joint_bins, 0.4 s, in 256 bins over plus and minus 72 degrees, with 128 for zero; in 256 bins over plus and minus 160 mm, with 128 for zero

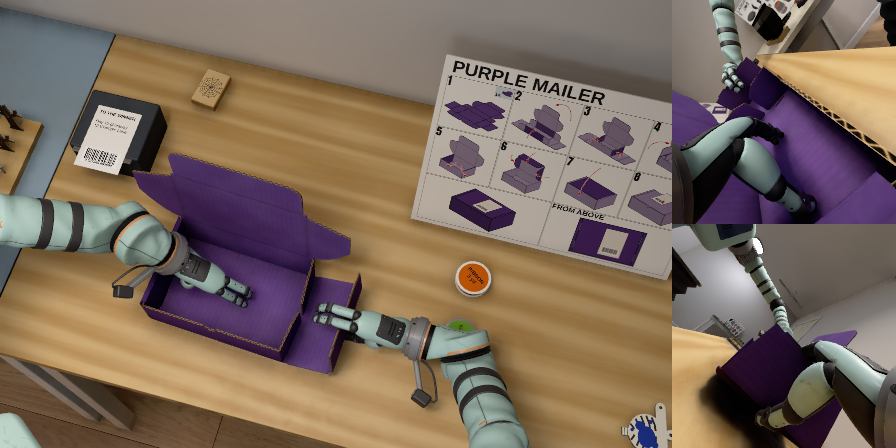R joints 67 57 -96 69 -4 81 24, 492 -164 56, 1 77 -63, 0 63 77, 59, tips 13 2 104, 18 74 105, 4 73 105. L joints 91 43 -105 88 -62 27 119, 497 38 13, 8 -2 -100, -2 100 -2, 81, tips 12 7 103, 18 -89 104, 3 -89 105. Torso joints 230. Base. Camera 132 -304 1346, 37 14 -92, 32 -95 -1

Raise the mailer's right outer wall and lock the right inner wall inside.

133 129 127 139 132 112 136 155 128 129 128 128 128 128 128 128 128 128 128 128 128 128 128 128 217 128 128 128 128 128 128 128 127 129 128 128 128 128
